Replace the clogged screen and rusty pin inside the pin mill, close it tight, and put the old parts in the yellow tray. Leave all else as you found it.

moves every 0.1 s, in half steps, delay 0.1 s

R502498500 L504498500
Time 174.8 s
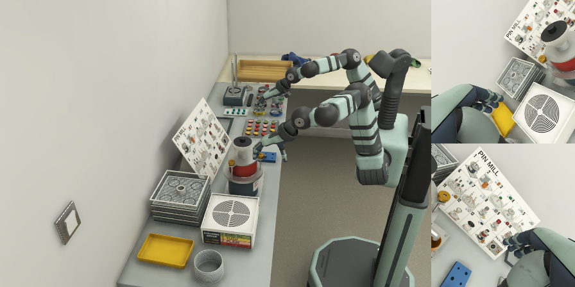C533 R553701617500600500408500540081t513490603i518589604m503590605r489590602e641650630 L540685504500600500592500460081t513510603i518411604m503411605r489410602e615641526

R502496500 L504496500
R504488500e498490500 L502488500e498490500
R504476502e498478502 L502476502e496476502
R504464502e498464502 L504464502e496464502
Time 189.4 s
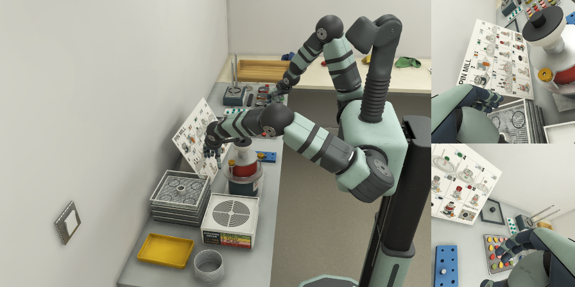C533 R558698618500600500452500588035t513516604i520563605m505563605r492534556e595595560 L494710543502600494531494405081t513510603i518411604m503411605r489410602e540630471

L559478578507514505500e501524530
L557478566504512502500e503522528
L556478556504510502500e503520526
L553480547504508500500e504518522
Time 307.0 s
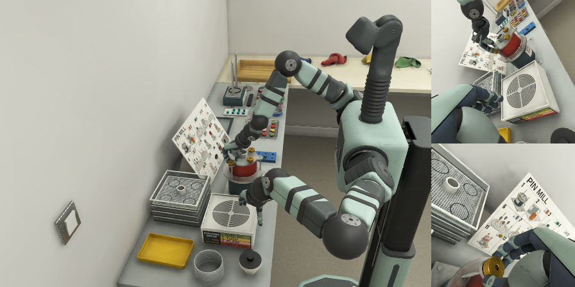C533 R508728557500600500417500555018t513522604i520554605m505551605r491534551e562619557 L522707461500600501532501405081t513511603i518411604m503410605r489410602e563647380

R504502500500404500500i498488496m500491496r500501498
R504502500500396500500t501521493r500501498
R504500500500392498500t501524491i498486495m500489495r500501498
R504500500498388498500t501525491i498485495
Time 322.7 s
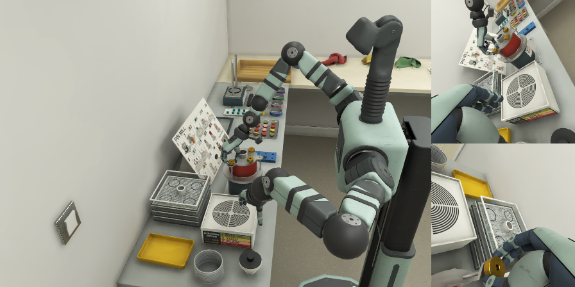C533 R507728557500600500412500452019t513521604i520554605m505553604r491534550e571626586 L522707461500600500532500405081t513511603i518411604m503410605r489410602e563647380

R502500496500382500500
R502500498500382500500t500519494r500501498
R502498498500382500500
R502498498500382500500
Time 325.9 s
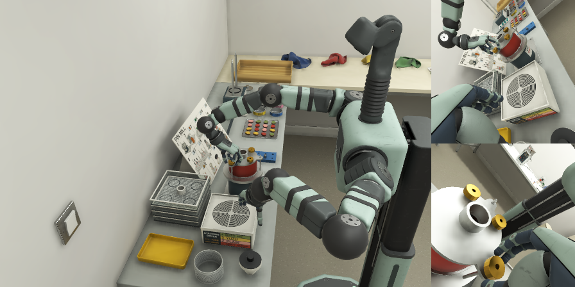C533 R508728556500600500589500455034t512516604i521563606m505563605r491534552e550653567 L522708461500600500532500405081t513511603i518411604m503410605r489410602e563647380

R502498498498616500500r500500503
R502498498498616502500
R500498500500616502500
R500500502500616502500
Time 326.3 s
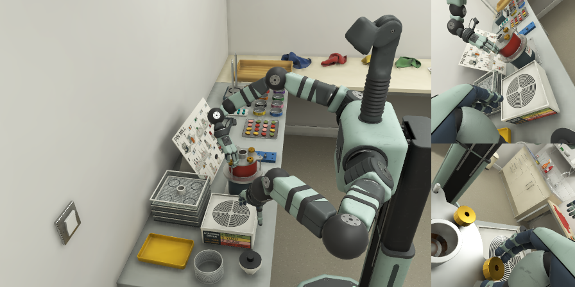C533 R508728556500600500515500401035t512515604i520563606m505563605r491534555e558641579 L522707461500600500532500405081t513511603i518411604m503410605r489410602e563647380

R500500502500616502500
R502500502500616500500
R502500502500616500500
R502500502500616502500
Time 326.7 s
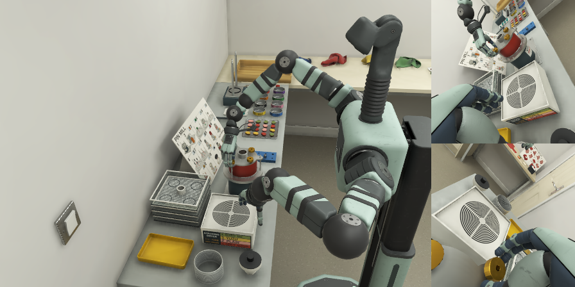C533 R507728557501600500444501417035t512515604i520563606m505563605r491534555e568629586 L522707461500600500532500405081t513511603i518411604m503410605r489410602e563647380

R500498502500616502500e522468498
R500498502500614502500
R500498502502612502500
R502498502502608502500
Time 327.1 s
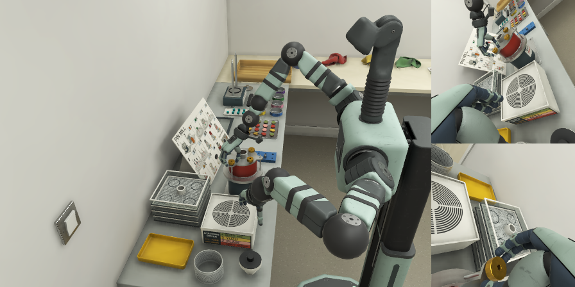C533 R508728557501600500400501494035t512515604i520563606m505563605r491534555e570622581 L522707461500600500532500405081t513511603i518411604m503410605r489410602e563647380

R502496502502606502500
R502498502502606500500
R500498502500610500500
R502498502500600502500
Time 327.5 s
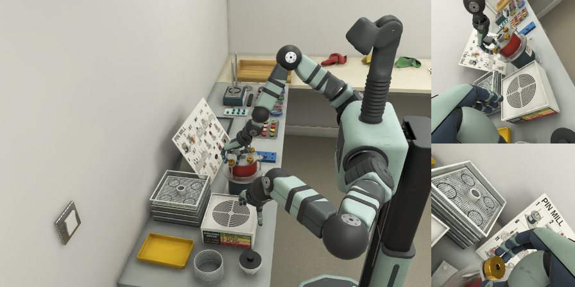C533 R508728557501600500418501557035t512515604i520563606m505563605r491534555e562622561 L522707461500600500532500405081t513511603i518411604m503410605r489410602e563647380

R504498502502576502500
R504498502502546500500
R504500502500520500500
hold
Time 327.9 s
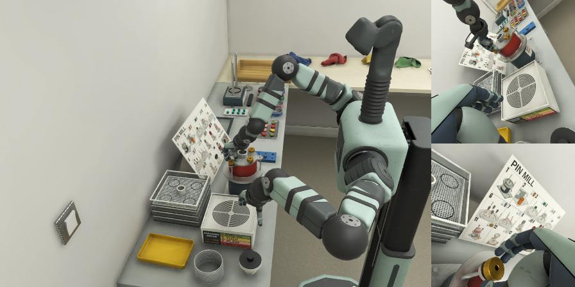C533 R508728557500600500444500583035t512515604i520563606m505563605r491534555e558625553 L522708461500600500532500405081t513511603i518411604m503410605r489410602e563647380

R502500502
R502500500500500500500
Rt500503500i500496500m500497500
R502498502t500505500i500494500m500495500
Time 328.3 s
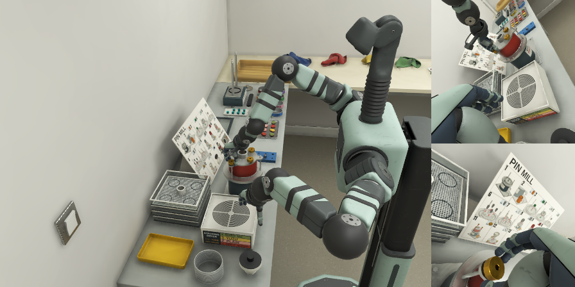C533 R508728557500600500445500583032t512517604i520561606m505561605r491534555e558625552 L522707461500600500532500405081t513511603i518411604m503410605r489410602e563647380

R502498504i500494500m500495500
R502498504500498500500t500504500i500494500m500495500
Rt500503500i500494500m500495500
Rt500498500i500498499m500495500
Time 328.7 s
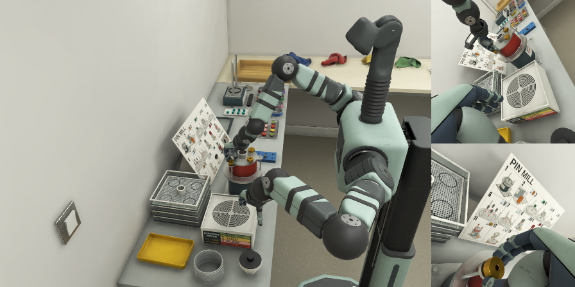C533 R508728557500600500444500583023t512520604i520555606m505556605r491534555e558625553 L522707461500600500532500405081t513511603i518411604m503410605r489410602e563647380

R502500502500498500500i500499499m500495500
R504500502498496500500t500504499i500496499m500499499
R504500502498490500500t501512498i499492499m500496498r500500499
R504500500500480500500t501516497i499490498m500494497r500500498
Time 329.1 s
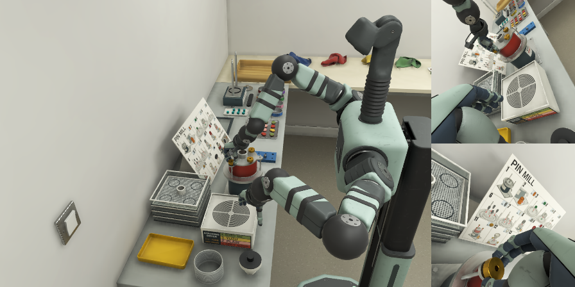C533 R508728557500600500441500581022t513520604i520554606m505554605r491534555e558624554 L522708461500600500532500405081t513511603i518411604m503410605r489410602e563647380

R502500500500456500500t501514497e510490535
R502500502500422500500m499493498r500500498
R502500502498398500500t501515496i498490497m499492497r500500498
R502502500498394500500t501516496r500500498
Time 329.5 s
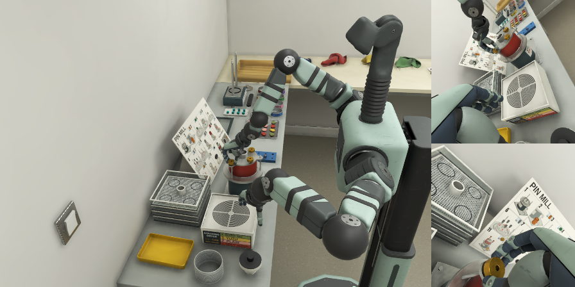C533 R508727557500600500406500534020t513521604i521553606m505553605r491534552e563621566 L522707461500600500532501405081t513511603i518411604m503410605r489410602e563647380

R502502500498396500500t501518495i498489496m500492496r500500498
R502502498500394500500t501519494i498488496m500491496r500500498
R502502498500392500500r500501498
R502502498498388498500m500492497r500501498
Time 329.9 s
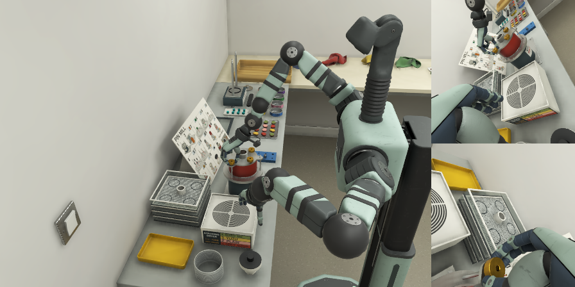C533 R507727557500600500405500470019t513521604i521552605m505553605r491534550e571623583 L522707461500600500532500405081t513511603i518411604m503410605r489410602e563647380

R502500498498384498500
R504500498500382500500t501520494r500501498
R504500500500382500500
R504500500500382500500
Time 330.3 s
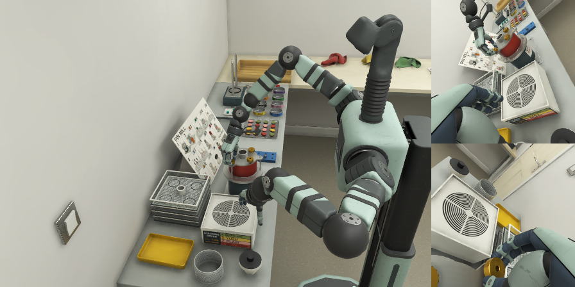C533 R507727557500600500458500409019t513521604i521552605m505553605r491536547e567631585 L522707461500600500532500405081t513511603i518411604m503410605r489410602e563647380

R504500500500382500500
R504500500500382500500
R504500500500382498500
R504500502500382498500
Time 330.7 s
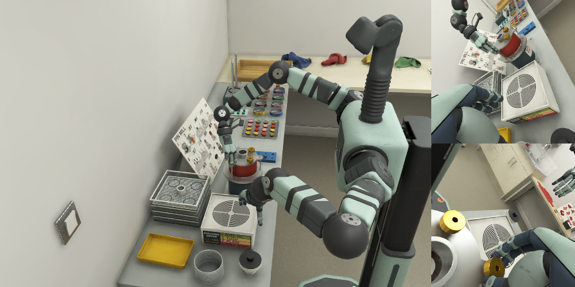C533 R508727556500600500541500409019t513521604i521552606m505553605r491536547e556644578 L522707461500600500532500405081t513511603i518411604m503410605r489410602e563647380

R504498502502384500500
R504498502502384500500e467558435
R504498502502384500500
R504498502500384498500
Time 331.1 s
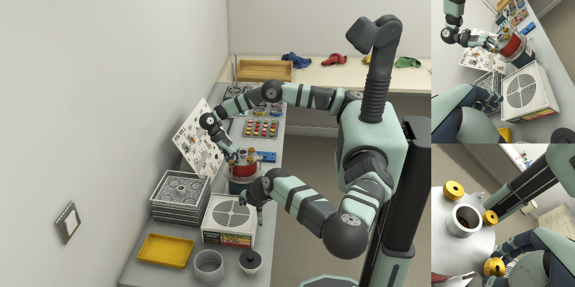C533 R508728557500600500595500470019t513521604i521552606m505553605r491536547e550655565 L522707461500600500532500405081t513511603i518411604m503410605r489410602e563647380

R502498502500386500500
R502498502502408500500
R502498502502436500500
R502498502500468500500
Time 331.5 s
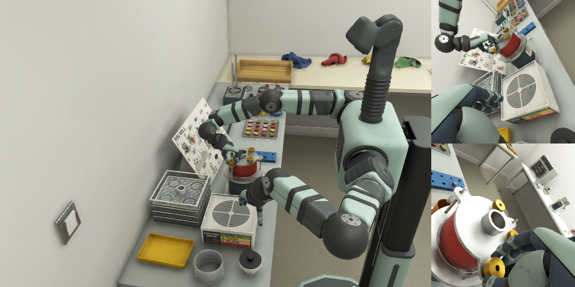C533 R508728557500600500593499535019t513521604i521553606m505553605r491536547e548658554 L522707461500600500532500405081t513511603i518411604m503410605r489410602e563647380

hold
hold
Rt501515496i497490497m500493498
R502498500t500506499i499496499m500497499
R502498500500504502500t501500500i501500500m500500499
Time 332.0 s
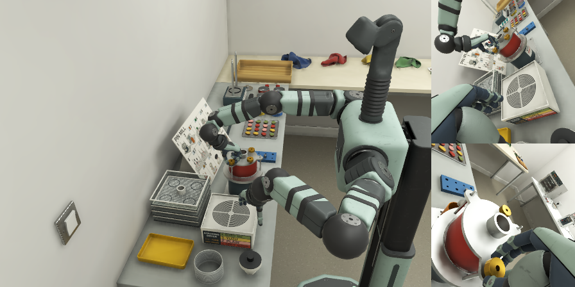C533 R508728557501600500592499540020t512521604i520553606m505554605r491536547e547658554 L522707461500600500532500405081t513511603i518411604m503410605r489410602e563647380

R504498500500508502500t500499500i501500500m500500499
R504500500500516500500i500500499m500500499
R502500500500532500500t500499500i499501500m500501500
R502500500498564502500t500497500i499502500m500502500
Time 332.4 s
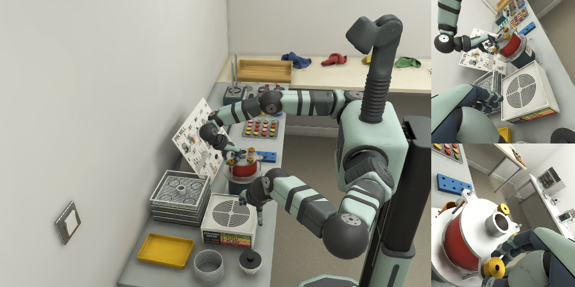C533 R508728557501600500594499533023t512520604i522555606m505556605r491536547e548658555 L522707461500600500532500405081t513511603i518411604m503410605r489410602e563647380

R504498498498596502500t500494500i499507499m500506500r500499502
R504498498500614500500i499509499m500508500r500499504
R502498500500618500500t500497500i499507499m500505500r500499504
R502500502500618502500t501500500i499503500r500499505
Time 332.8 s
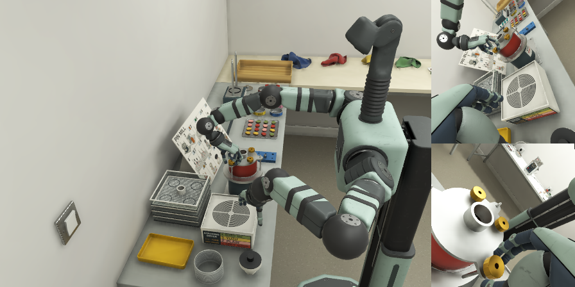C533 R508728556500600500594500465036t512515604i520563605m505563605r491535550e550654567 L522708461500600500532500405081t513511603i518411604m503410605r489410602e563647380

R502500502500616502500t500501500i500499500r500499504
R502498502500616502500r500499504
R502498502498616502500i500499500
R502498502498616502500
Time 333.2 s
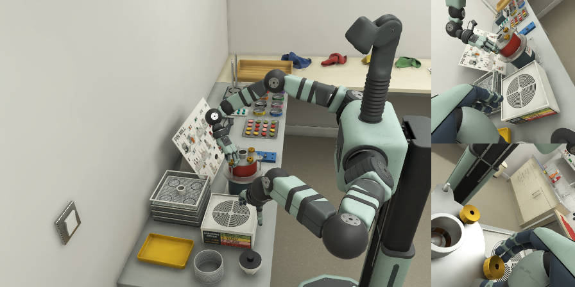C533 R507727556500600501525500403035t512515604i520563605m505564605r491533555e558641579 L522707461500600500532500405081t513511603i518411604m503410605r489410602e563647380

R502500500498616500500
R500500502500616500500e550450537
R500500502500616500500
R502500502502616502500
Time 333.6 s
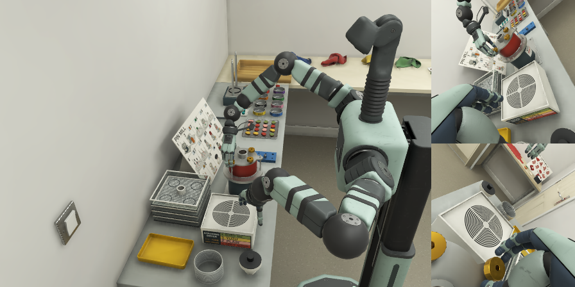C533 R507728557501600500444500417035t512515604i520563605m505564605r491533556e569630587 L522707461500600500532500405081t513511603i518411604m503410605r489410602e563647380

R502500502502616502500
R502498502502614502500
R502498502500612502500
R502498502500608502500
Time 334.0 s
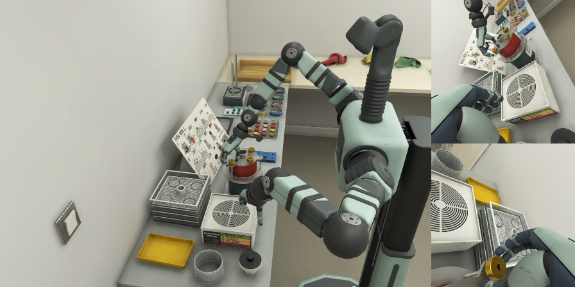C533 R508728557501600500403501475035t512515604i520563605m505564605r491533556e570622581 L522707461500600500532500405081t513511603i518411604m503410605r489410602e563647380

R500496502500606502500
R502496502502606500500
R502498502502610500500e453520400
R502498502502600502500
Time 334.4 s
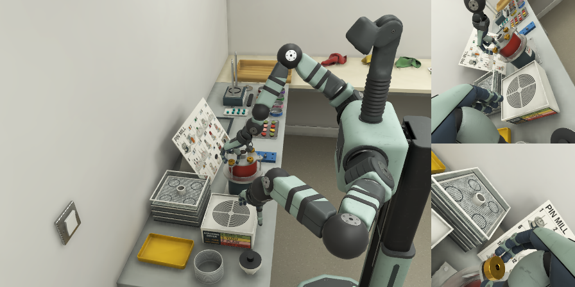C533 R508727557501600500412501548035t512515604i520563605m505564605r491533556e562622562 L522707461500600500532500405081t513511603i518411604m503410605r489410602e563647380

R504500502500576502500
R504500502500546500500
R504500504500522500500
hold
